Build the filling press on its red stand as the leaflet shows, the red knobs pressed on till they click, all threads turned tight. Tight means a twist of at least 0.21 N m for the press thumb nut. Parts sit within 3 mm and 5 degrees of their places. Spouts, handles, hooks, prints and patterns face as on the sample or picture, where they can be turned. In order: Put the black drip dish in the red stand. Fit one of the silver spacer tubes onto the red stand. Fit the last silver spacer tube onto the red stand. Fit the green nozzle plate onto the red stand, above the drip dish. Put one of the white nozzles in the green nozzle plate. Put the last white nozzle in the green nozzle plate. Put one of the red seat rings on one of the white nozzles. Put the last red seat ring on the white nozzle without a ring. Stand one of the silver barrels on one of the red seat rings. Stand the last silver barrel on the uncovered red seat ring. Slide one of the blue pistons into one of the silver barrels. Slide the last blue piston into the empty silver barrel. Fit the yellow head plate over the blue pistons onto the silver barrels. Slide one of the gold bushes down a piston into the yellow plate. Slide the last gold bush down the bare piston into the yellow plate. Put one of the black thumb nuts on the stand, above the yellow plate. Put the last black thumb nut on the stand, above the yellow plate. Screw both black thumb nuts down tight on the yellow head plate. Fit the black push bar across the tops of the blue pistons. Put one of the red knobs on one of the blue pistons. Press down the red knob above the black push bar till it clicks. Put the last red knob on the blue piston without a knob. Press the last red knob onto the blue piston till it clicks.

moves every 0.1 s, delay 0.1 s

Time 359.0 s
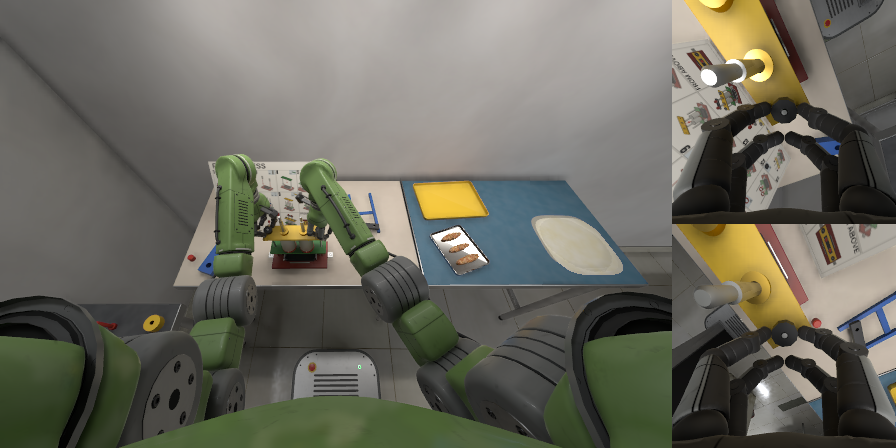C556 R491661350500600500530500595028t519478646i518523646m482509642r482491643e528606283 L439661353501600500470500405028t519522647i518478647m482492643r482510643e448616278

R501500508500442500500t500495500m500512503r500488503e499504506 L500500490500442500500m500487503r500512503e500508495
R499500507500441500500t500498500i500501500m500512503r500488503 L502499490499441500500t500502500i500497500m500487503r500512503
R497498507500441500500m500510502r500490502 L504499491499441500500m500489502r500509502
R496499506500444500500t500502501i500498500m500500502r500500502 L506499492500444500500t500497500i500503500m500500502r500499501
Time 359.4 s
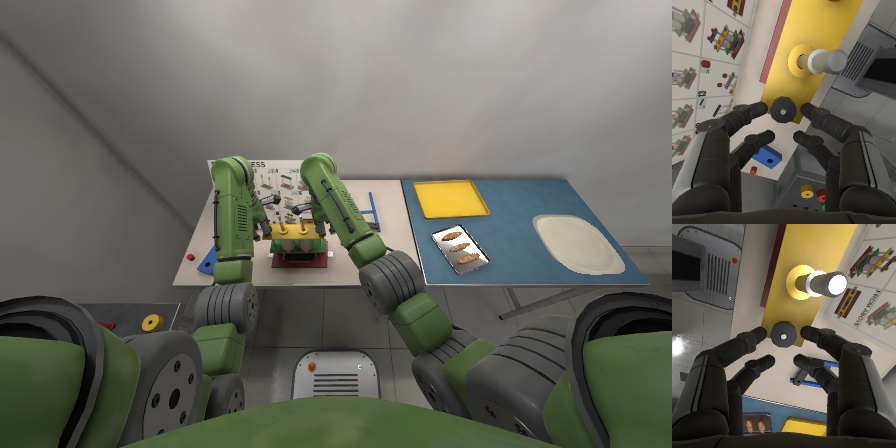C556 R491659354500600500446500584035t519474646i518526646m482522645r482478646e527606287 L440659349501600500555500416036t519526647i518474647m482479646r482522646e448619275

R497500504500454500500t500504500i500495500 L506499494500454500500t500495500i500505500
R498499502500468500500t500504500m500497501 L505499496499469500500t500495500i500505500m500503501
R500499499500494501500t500505500i500495500m500497500r500503500 L501499498499495500500t500495500i500505500m500502500
R503500496500519500500t500501500i500499500 L498500500500519500500t500499500i500503499m500503499r500498500
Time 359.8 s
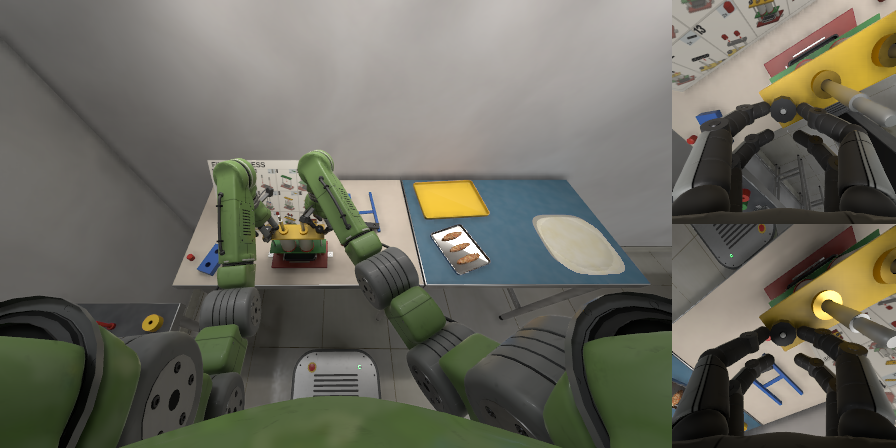C556 R490660355500600500415500552027t519478647i518522646m482520647r482481647e526607288 L441659348501600500585499447027t519521647i518477647m482481647r482519646e449622275

R505499494500540500500t500504499i500495499m500494498r500506498e503504497 L496500503500540500500t500496498i500508497m500508497r500494498
R506499493501553500500t500506497i500490496m500490496r500511496e504504495 L496499505500553500500t500494497i500510496m500511496r500491496e499493504
R505500491501558500500t500508497i500487495m500488495r500513495 L497499506501557500500t500493498i500510497m500510497r500491497
R503499490500558500500i500489496m500491497 L499499507501558500500t500493498i500511497m500507498r500493498
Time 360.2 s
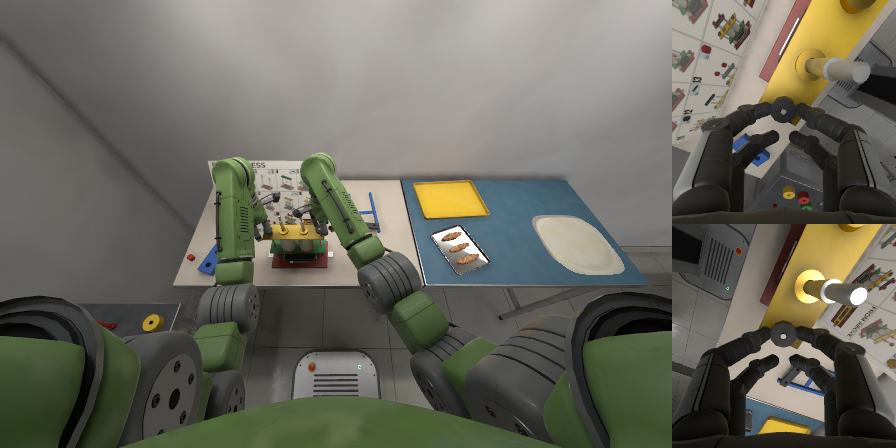C556 R491661353500600500470500595023t519480646i518519646m482510643r482490644e528608285 L440661350501600500530499405023t519519646i518480646m482490644r482511643e448620276

R502499490500558500500t500509498i500488497m500494499r500506498 L501498508501559500500i500511497
R500499490500559500500t500508498 L503499508501559500500t500491497i500513496m500504499r500495499
R497499490500559500500 L505499507501558500500i500512496r500497499
R496500491500556500500i500488496m500499499r500501499e499494496 L506498506501556500500t500492498i500510497m500501500r500499500
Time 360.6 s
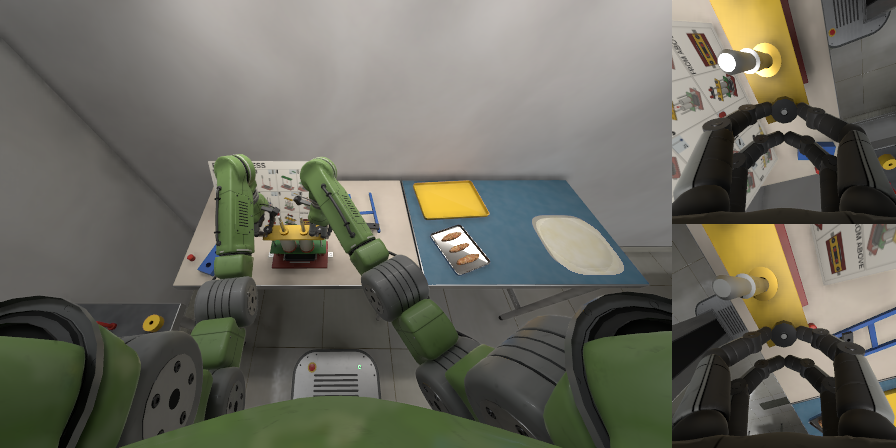C556 R491660349501600500554500584023t519481646i518520646m482507643r482493643e529603282 L440661354501600500446500416023t519519646i518480646m482494643r482507643e448615279

R497500493500546500500t500505498i500491497m500501500r500499500 L506499504500546500500t500493498i500508498m500499500r500501500
R498500495500532500500t500502499i500494498m500502501r500499501 L505499502500532500500t500495499i500505499r500501501
R500500498500506500500t500501499i500498499m500500501 L502499499501506500500t500498499i500502499r500499500
R503500500500480501500t500501500i500501500r500501500 L499499497501480500500t500500499i500499500r500499500
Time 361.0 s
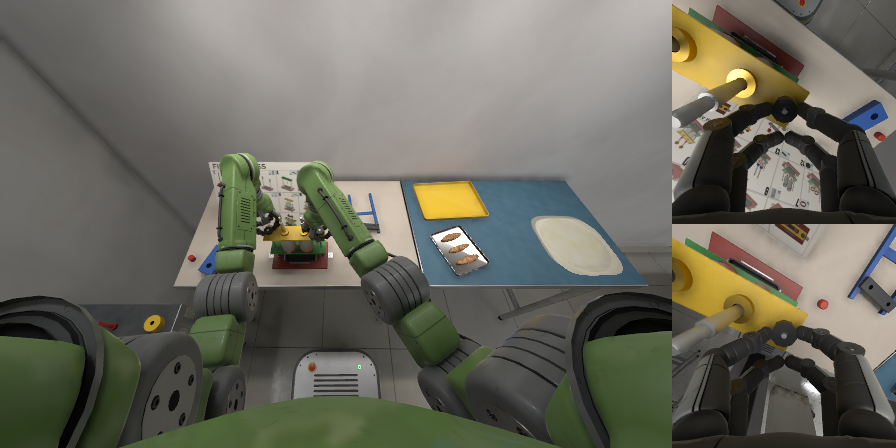C556 R490662348501600500585499552024t519480646i518521646m482508644r482492644e528603281 L441662355501600500415500448024t519520647i518480646m482493643r482508644e449614280

R506499502500460501500t500499500i500501500m500500499r500500499 L497499494500460500500t500501500i500499500m500499500r500501500
R506499505500447500500t500498500i500501500m500502499r500498499 L496499492500447500500t500501500i500498500m500498500r500502500
R505499508500442500500t500497500i500501500m500503500r500497500e499512508 L497499491500442500500t500502500i500497500m500498500r500503500e499503495
R503499508500442500500t500494500i500504500m500509501r500491501e499508506 L498499491499442500500t500505500i500494500m500492501r500508501e500502495
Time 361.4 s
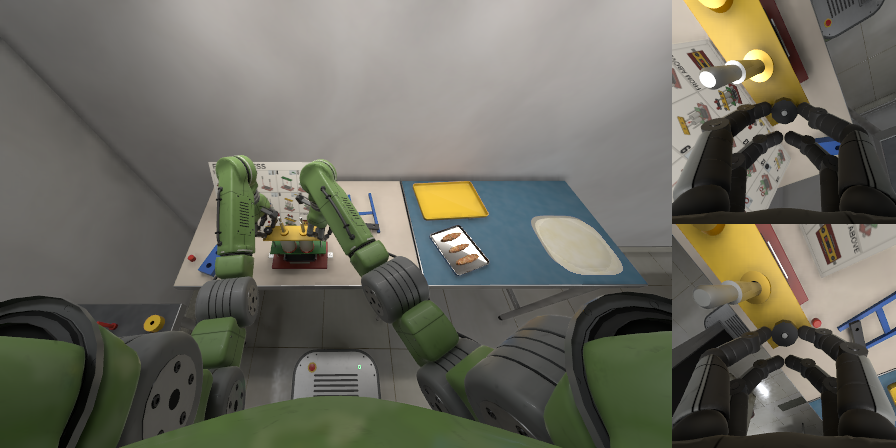C556 R491661350500600500530500595028t519478646i518523647m482509643r482491643e529606283 L440661353501600500470501405028t519522647i518478646m482491643r482509643e448617278

R501500508500442500500m500513503r500487503e499500504 L500500490499441500500t500503500m500487502r500513502e500507496
R499499508500441500500t500497501i500502500m500513503r500487503 L502499490500441500500i500498500m500487503r500512502
R498499507500441500500t500500501m500509502r500491502 L504499490500442500500m500490502r500509502
R497499506500444500500t500502500i500497500m500499501r500500501 L505499492499444500500t500497500i500502500m500500502r500500502
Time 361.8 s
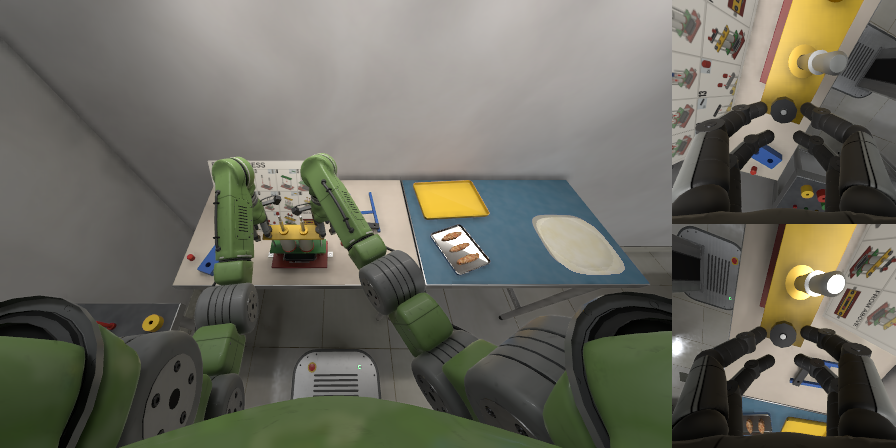C556 R491660354500600500446500584036t519474647i518526647m482522646r482478646e527606287 L440660349501600500554500416036t519525647i518474646m482478646r482522646e448620275

R496499504500454500500t500506500i500495500r500503501 L506500494499454500500t500495500i500505500r500497501
R497499502500468500500i500495500 L505499496500469500500t500495500
R500499499500494500500t500505500i500495500r500503500 L501499498500494500500t500495500i500504500m500503500r500497500
R503499496501519500500t500502499i500498499m500498499 L498499500500519500500t500499499i500502499m500502499r500498499
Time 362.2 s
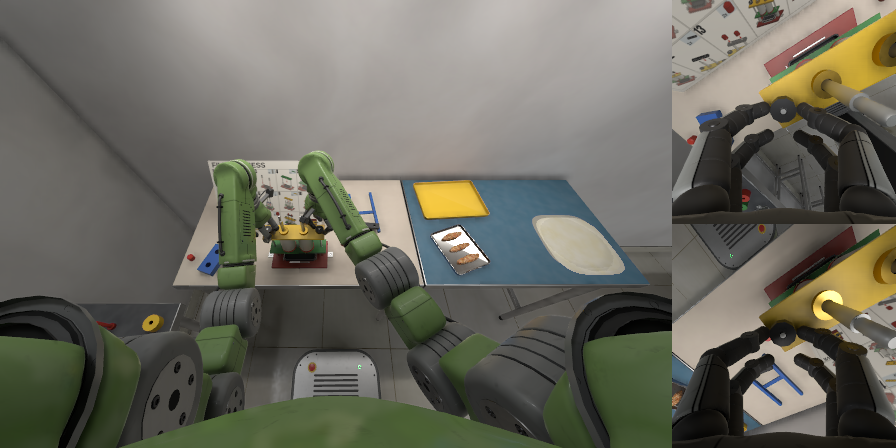C556 R490660355501600500415501552027t519478647i518522647m482519646r482481647e526607288 L441660348501600500585499448028t519521647i518477647m482481647r482519647e449622275

R505500494501540500500t500505498i500493498m500493498r500507498e503507496 L497499503500540500500t500496499i500507498m500507498r500493498
R506499492500553500500t500508497i500488496m500488496r500511496e504507496 L496500505500553500500t500492497i500511497m500511496r500489496
R505500491500558500500t500508497i500488496m500489496r500511496 L497500507500557500500t500492497i500512496m500512496r500488496
R503500491500558500500t500509498i500486496m500491497r500509497 L498499508501558500500r500492497
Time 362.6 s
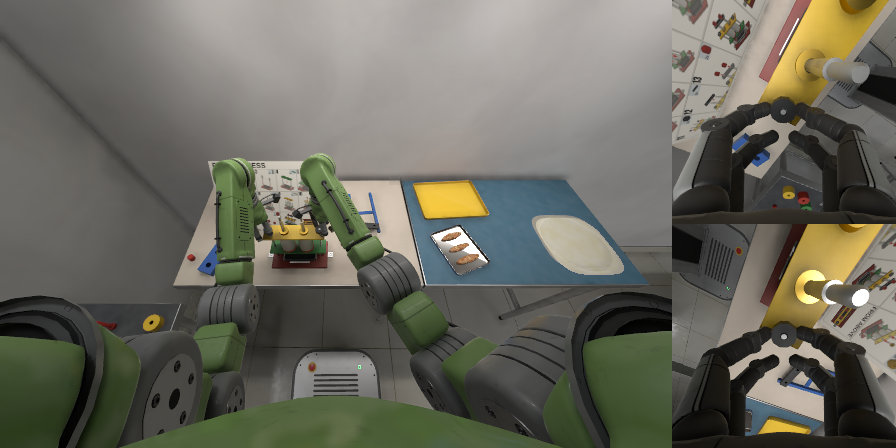C556 R491662353501600500470500595023t519480646i518519646m482509643r482490643e528609285 L440662350501600499530499405023t519519646i518480646m482490644r482510643e448619276

R502499490500558501500 L500499507501559500500t500491497i500512496m500506498r500495498
R500499490500559500500i500487496 L503499507501558500500m500503499r500497499
R498500490500559500500t500507497i500488496m500499500r500501500 L505499507501558500500i500511497
R496500491500557500500t500505498i500491497m500502501r500498501 L506499506501557500500t499492498m500501500r500498500
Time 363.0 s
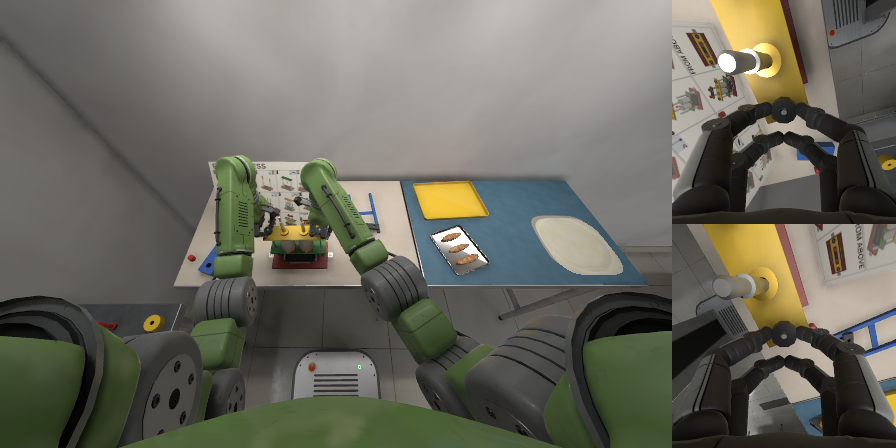C556 R491661349500600500554500584022t519481646i518520646m482507643r482493643e529605282 L440661354501600500446500416023t519519646i518480646m482494643r482507643e448615279

R496500493500546500500t500503499i500493498m500504502r500496502 L506498504501547500500i500509498r500499500
R498500495500533500500t500502500i500494499m500505502r500494502 L505499502501533500500t500493498m500500501r500500501
R499500497500518500500t500501500i500495499m500505502 L504499501500518500500t500494498i500507498m500498501r500502501
Rm500504501r500496501 Lt500495499i500504499m500497501r500504501
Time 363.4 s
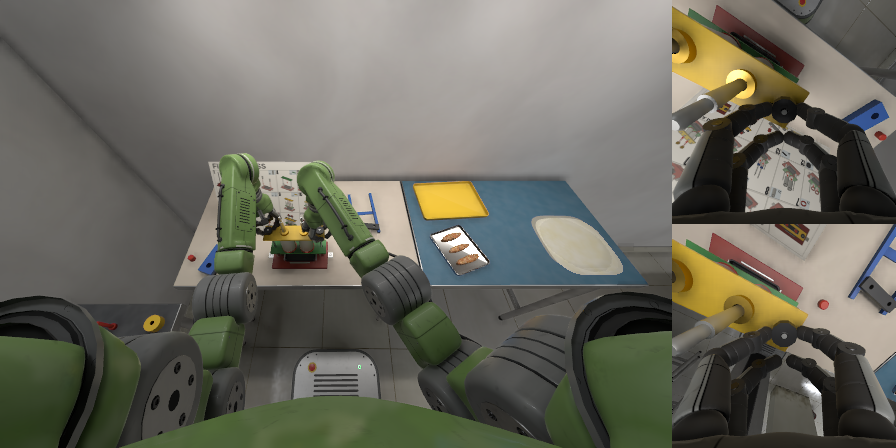C556 R489661348500600500589500546024t519480647i518521647m482511645r482488645e529602281 L442661355501600500411500454023t519520646i518480646m482492644r482508644e449612280

Ri500496499 Lt500496499i500502499m500495501r500505501
L501499499t500497499m500495501r500505501
R501499498500498500500 L501499499501497500500t500498499i500501500m500497501r500502501
R503499499500488500500t500501500i500499500m500499500r500501500e500507502 L499499498501487500500t500499500i500501500m500501500r500499500e500498499
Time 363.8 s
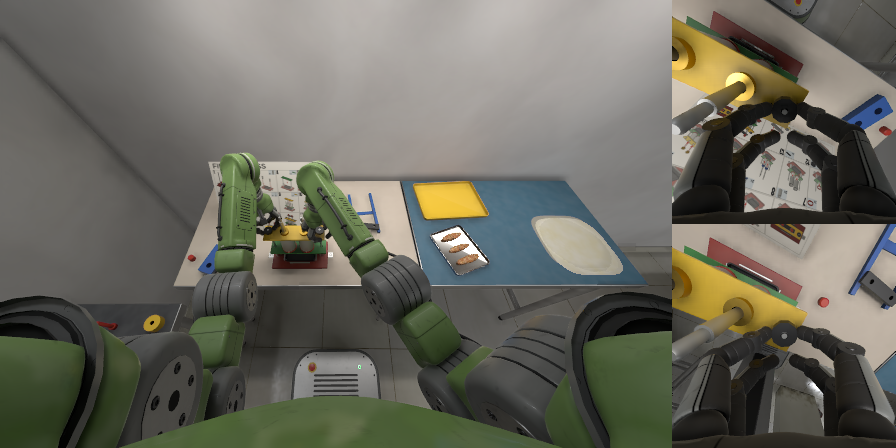C556 R489661348500600500589500546024t519480647i518521647m482514645r482486645e529602281 L442661355501600500411501454025t519521647i518480646m482488645r482513645e449613280

R504500501500475500500t500499500i500501500m500499500r500500499 L498499496500475500500t499500500i500499500m500503499r500498499
R505499503500459500500t500498500i500501500m500501500r500499500 L497499494500459500500t500501500m500502499r500499499
R506499506500447500500t500497500i500502500m500503500r500497500 L496499493500447500500t500501500i500498500m500499500r500501500
R505499507500443500500t500497500i500502500m500504500r500496501 L497500491499442500500t501502500i500498500m500497500r500503500
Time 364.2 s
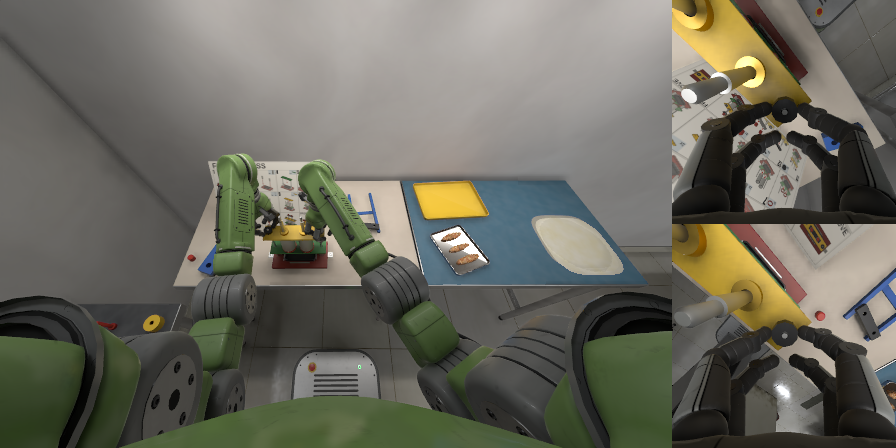C556 R491661350501600500550500587029t519478647i518523647m482514645r482486645e529605282 L440661354501600500450501413028t518522647i518478646m482490644r482511644e448615278

R503499507500442500500t500495500i500504500m500508501r500492501 L498500490499441500500t500505500i500494500m500492501r500508501
R501499508500441500500t500497500i500502500m500509501r500492501 L500499490500442500500t500503499i500496500m500488501r500511501e500508494
R500499508500441500500r500493501 L502499490500442500500t500501500i500498500m500489502r500510502
R498499506500442500500m500505501 L504499491499442500500r500507501
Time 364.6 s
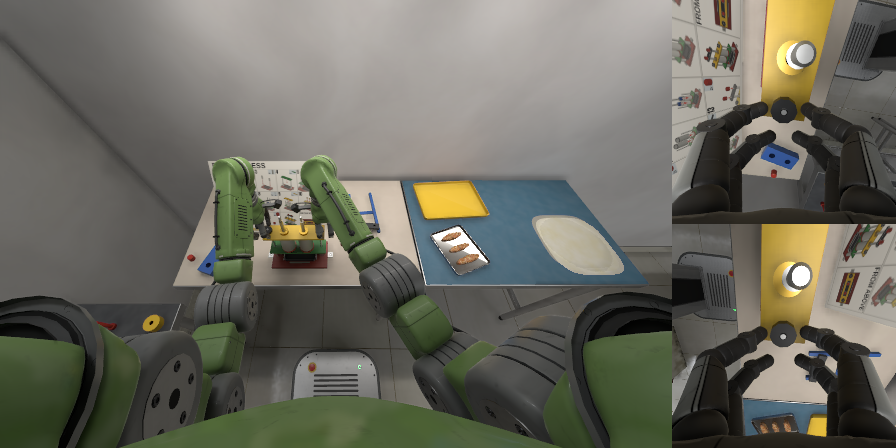C556 R491660353501600500465500594035t519474647i518526647m482523646r482478646e528607286 L440660350501600500535500406036t519526647i518474646m482479645r482521645e448618275

R496499506500444500500t500503500i500496500m500498501r500502501 L506499492499443500500t500497500i500502500m500501501r500499501
R496500504500454500500t500506499i500494499m500496500r500504500 L506499494500454500500t500494500i500505501m500504501
R497499502500469500500t500506500i500494499m500495500r500505500 L504500496500469500500i500505500
R500499499500494500500t500503500i500498500m500499500r500501500 L501499498500494500500t500495500i500505500m500503500r500497500
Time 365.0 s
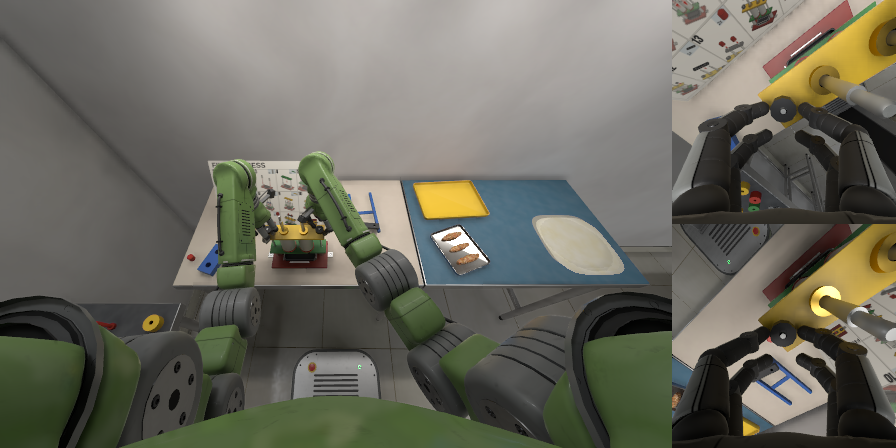C556 R489660356501600500414501551027t519478647i518521647m482521647r482480647e526609288 L441660348501600500586499449028t519521647i518477647m482480647r482521646e449622274

R503499497500519500500t500503499i500495499m500495499r500505499e502501499 L499499500500519500500t500498499i500503499m500503499
R505500494500540501500t500507497i500490497m500491497r500509497 L497500503500540500500t500495498i500508497m500507497r500494498
R506500493500552500500t500507497i500488496m500490496r500510496 L496499505500553500500t500492497i500513496m500512496r500489497
R506499491500558500500t500507498i500488496m500491497r500508497 L497499507500558500500t500491497i500514495m500511496r500489496
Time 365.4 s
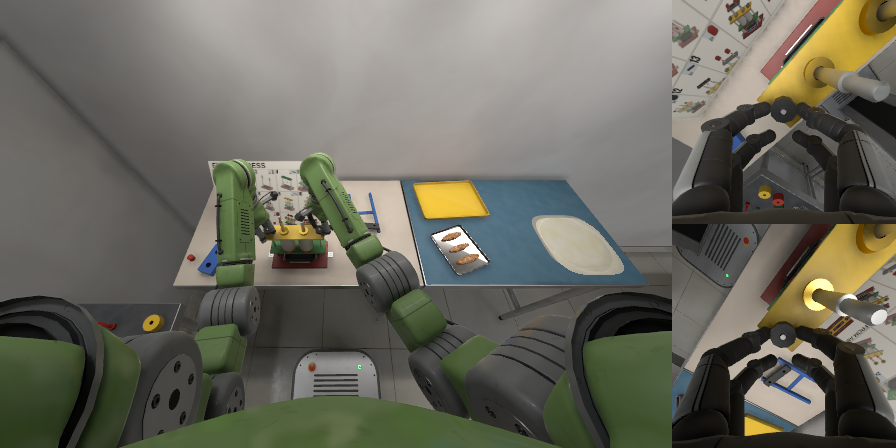C556 R491661354500600500450500586023t519480646i518520646m482513644r482487644e527608287 L440661349501600500550499414025t519519646i518478646m482487645r482515645e448620276

R504499490500559500500t500507498i500488496m500495498r500505498 L499499508501558500500t500490497i500515495m500509497r500491497
R502499490500558500500t500509498i500486496m500495499r500505499 L501498507501559500500i500514496
R500499490500558500500i500486495e501495494 L503499507501559500500i500513497m500501500r500499500
R498499490500559500500 L505499507501559500500t499492498i500511497m500499501r500501501
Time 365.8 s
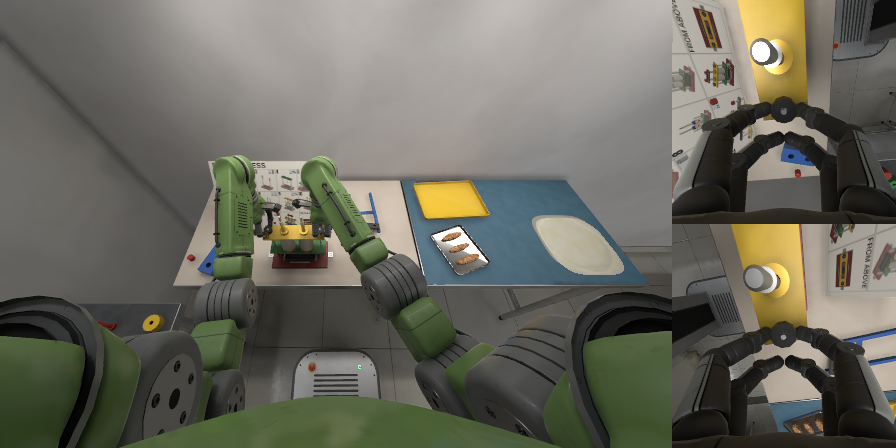C556 R491661350500600500535500594023t519481646i518520647m482507643r482493642e529606283 L440661353501600499465500406024t519519647i518479646m482494642r482508643e448616278

R496500491500557500500t500506498i500487496m500501501r500499501 L506499506501556500500t499493498i500509498m500497502r500503502
R496500493500546500500t500504498i500490497m500503501r500497501 L506499504501546500500t500494498i500507498m500495502r500505502
R498499495500531500500t500502499i500493498m500503501r500497501 L505499502501531500500t500496499i500504499m500496501r500504501
R500499497500506500500t500501500i500498499m500501500r500499500 L502499500500506500500t500498500i500502500m500500499r500500499
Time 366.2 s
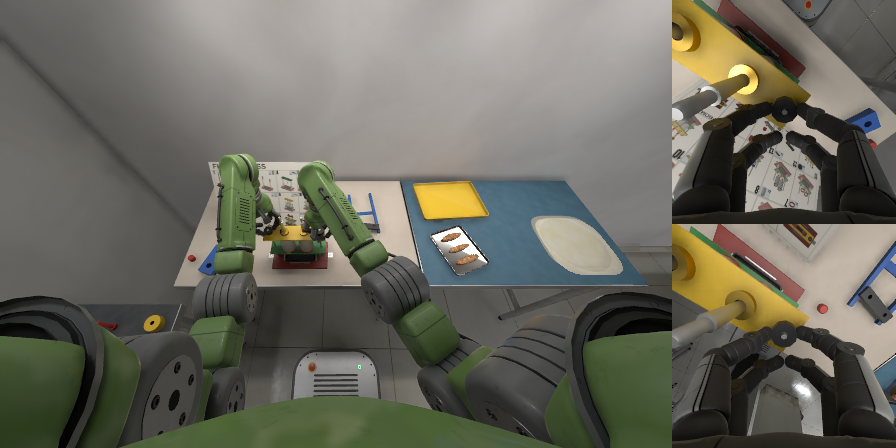C556 R490662348500600500586500551023t519480646i518520647m482509644r482491643e529603281 L441662355501600500414501449025t519520647i518479647m482490644r482512644e449613279

R503500500500481500500t500501500i500501500m500499499r500501499 L499499497500481500500t499500500i500499500m500503499r500497499
R505500503500460500500t500499500i500501500m500499499r500501499 L497499494500460501500t500501500i500499500m500502499r500498499e499504498
R506499505500447500500t500498500i500501500m500501500r500499500e500505504 L496500492500447501500t500501500i500498500m500499500r500501500e499505496
R505499507500442500500t500497500i500501500m500502500r500498500e500500504 L497499491500442500500t501502500i500497500e499508496
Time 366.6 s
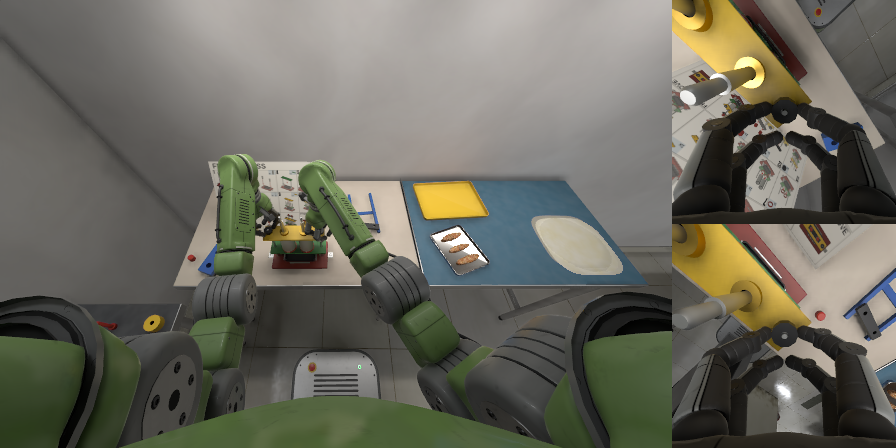C556 R491661349501600500550500586028t519479647i518523647m482509643r482491643e529604282 L440661354500600500450500414028t518522647i518478647m482491643r482510643e448614278

R503499508500441500500t500494500i500505500m500508501r500492501 L498499491500441500500t500505499i500494500m500492501r500508501
R501499508500441500500t500496500i500504500m500512503r500488503 L500499490500441500500t500504499m500488502r500511502
R499498508500441500500t500498500i500502500m500512503r500488503 L502499490500441500500t500502499i500498499m500487502r500511502
R498499507500442500500m500509503r500491503 L504500491499442500500i500501500m500490502r500508502
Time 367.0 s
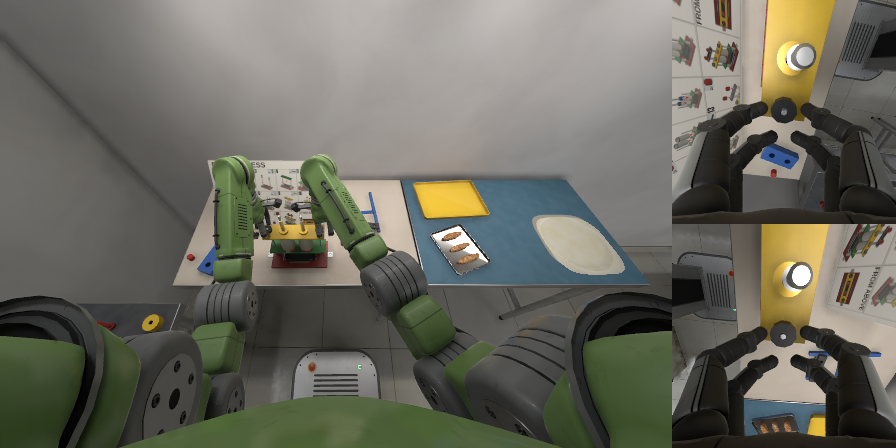C556 R491660353501600500465500594036t519474647i518526647m482519645r482481645e528604285 L440660350501600500535500406037t518526647i518473647m482481645r482520645e448618276

R496500506500444500500t500503500i500496500m500500502r500500502 L505499492499444500500t500497500i500504500m500500502r500499502
R496500504500454500500t500505500i500494500m500496501r500504501e497502505 L505499494500454500500t500496500i500505500r500497501e502506498
R497499501500468500500t500505500i500494500 L505500496500469500500t500496500i500505500r500496500
R501499499500494500500t500501500i500497500m500498500r500502500 L502499498500494500500t500495500i500505500m500503500r500497500
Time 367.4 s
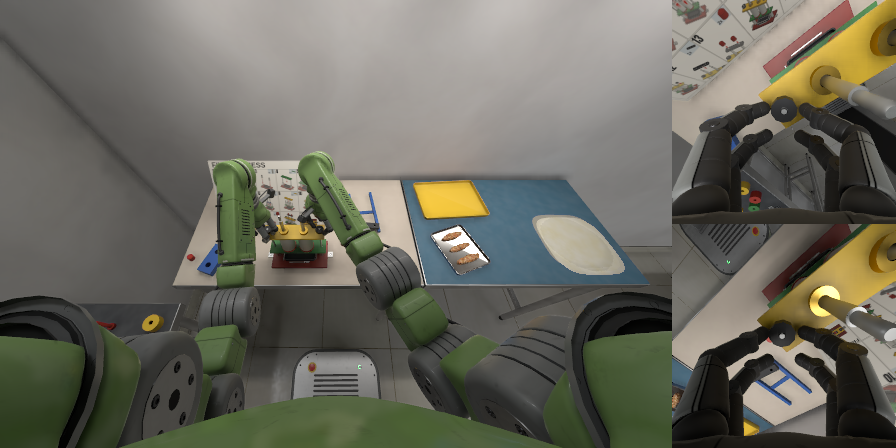C556 R489660355501600500414501551028t519478647i518522647m482519647r482481647e526606288 L441660348501600500586499449029t518522646i518478647m482480647r482520647e449622274

R503499497500519500500t500503499i500495498m500495498r500505498 L499499500500519500500t500499500i500502499m500502499r500498499
R505499495500540500500t500506497i500491496m500491496r500509496 L497499503500540500500t500497499i500507498m500507498r500493498
R506499493500553500500t500505498i500493497m500493497r500507497 L496499505500553500500t500494498i500511496m500511496r500489496
R506499491500558501500t500505498i500493498m500495498r500505498 L497499507501558500500i500512496m500511496r500489496
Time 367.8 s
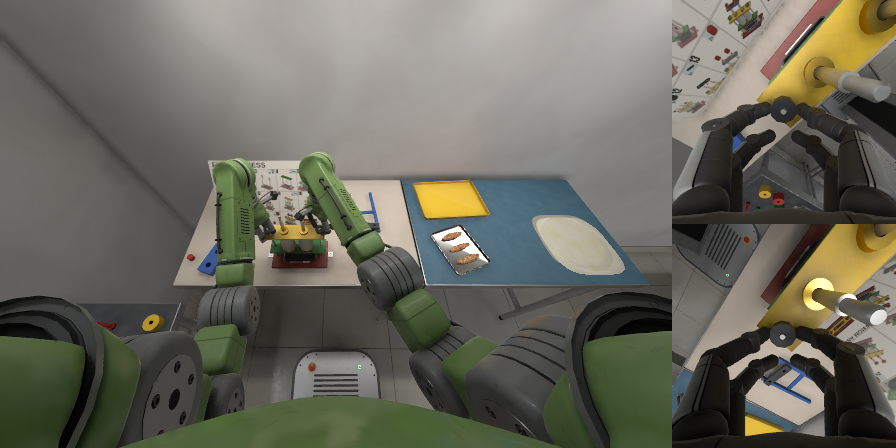C556 R491660354501600500450501586024t519479646i518519646m482512644r482488644e528603286 L440660349501600499550499414025t519520646i518479646m482486645r482514645e449619276

R504499490501559500500t500506498i500493498m500497499r500503499 L499499507501559500500t500493498i500513496m500508497r500492497
R502499489500558500500t500507498i500491497m500496499r500504499e501496496 L501499507501558500500i500511496e500486506
R500499489500558500500t500507498i500489497m500495499r500504499e501512495 L503499507501558500500t500491497i500514496m500504499r500496499
R498500490500558500500i500489496e500510496 L505499507501559500500i500513496e501495504
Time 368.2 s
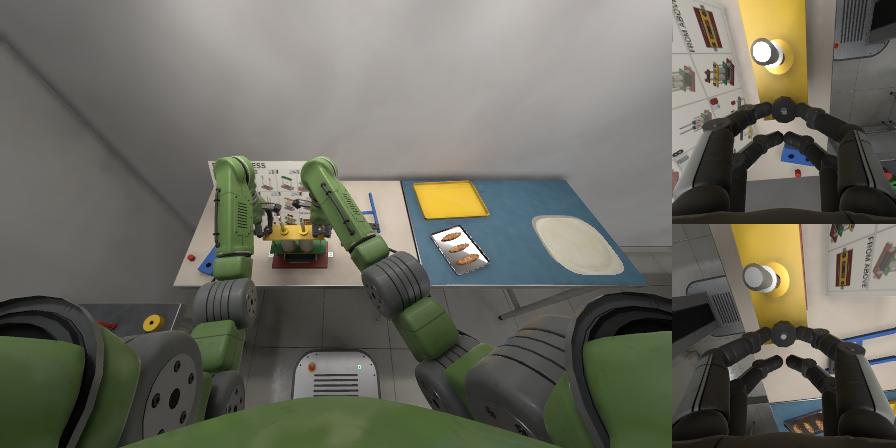C556 R491661350500600500534500594023t518480646i518520646m482508643r482492643e529604283 L440661353501600500466500406023t519520646i518480646m482493643r482507642e448615278

R496499491500557500500t500508498i500486496m500496499r500504499 L506498506500557500500t500492498m500502500r500498500
R496499493500547500500 L506499504500546500500t500493498i500511497m500501500r500499500
R497500495500531500500t500506499i500489497m500498499r500502499 L505499502501531500500t500495498i500508498m500501500r500500501
R501500497500506500500t500502499i500496499m500499500r500501500 L502499499501506500500t500498500i500502500m500501500r500499500
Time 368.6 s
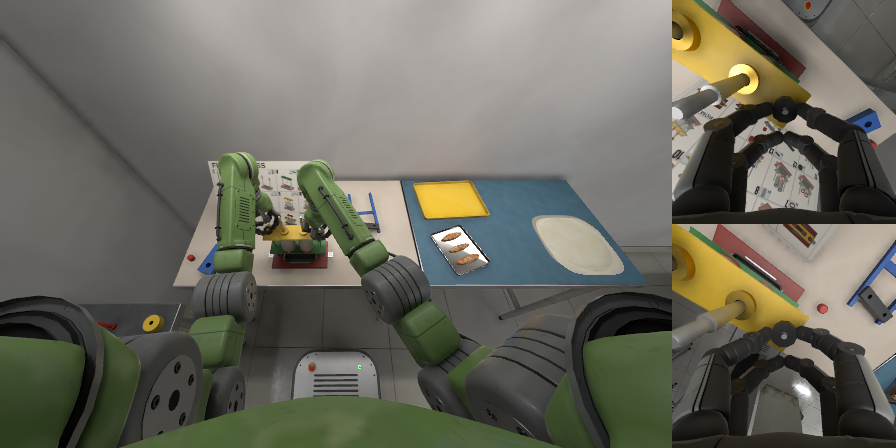C556 R489661348500600500586500551023t518481646i518520646m482507643r482493643e528602281 L441661355501600500414500449023t519520646i518481646m482493643r482507643e449612279

R503499500500481500500t500499500i500501500m500501500r500499500 L499499497500481500500t500500499i500499500m500500499r500500499e500497500
R505500503500460500500t500498499m500502500r500498500 L496499494500460500500t500501500i500498500m500499500r500501499
R506500505500447500500t500498500i500501500m500503500r500497500e501511506 L496499492500447501500i500497500m500498500r500502500e499503498
R505499506500442500500t500497500i500501499m500503500r500497500 L497500491500442501500t500502500i500497500m500497500r500503500
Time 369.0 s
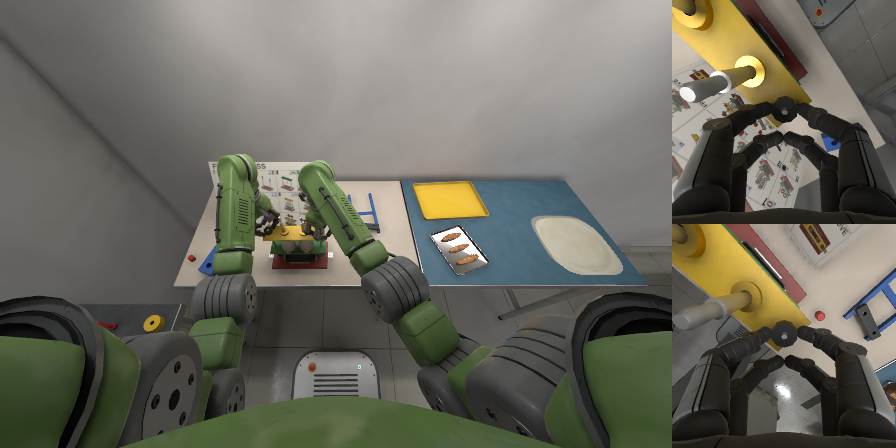C556 R491661349501600500550500587028t519479646i518523647m482508643r482491643e529605282 L440661354501600500450500413028t519522646i518478647m482492643r482508643e448613278

R504499508500441500500t500495500i500504499m500507501r500492501 L498499491500441500500t500505500i500495500m500492501r500508501
R501499508500441500500m500513502r500488502 L500499490500442500500t500504500m500487502r500513502
R499499508500442500500t500498501i500503501m500513503r500488503 L502500490500442500500t500501500i500498500m500487503r500513503
R497499507500442500500i500500501m500510502r500491502 L504499491500441500500m500490502r500510502
